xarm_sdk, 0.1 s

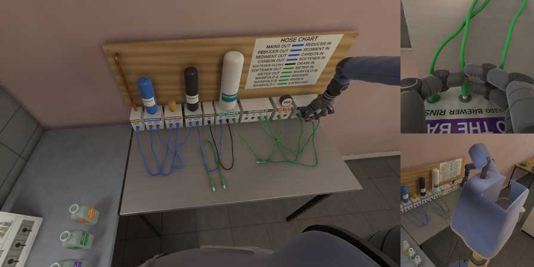R 769 -778 91, 6 7 -100, 7 99 8, 0, tips 0 -14 159, 15 4 161, -15 12 160. Base. Head -9 51. Camera 131 -23 890, 62 -9 -78, -16 -99 -1
arm.set_servo_cartesian([769.5, -778.0, 90.8, 175.5, 3.1, 175.8])
arm.set_gripper_position(0)
arm.move_thumb(0.0, -14.4, 159.1)
arm.move_index(15.2, 4.0, 160.9)
arm.move_middle(-15.2, 11.9, 159.9)
base.move(0.0, 0.0, 0.0)
head.move(-9.0, 51.0)

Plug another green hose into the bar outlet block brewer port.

arm.set_servo_cartesian([773.1, -778.0, 91.5, 175.5, 3.2, 175.8])
arm.move_thumb(0.0, 5.4, 145.5)
arm.move_index(15.2, -11.1, 149.9)
arm.move_middle(-15.2, -5.2, 150.3)
head.move(-8.9, 51.1)
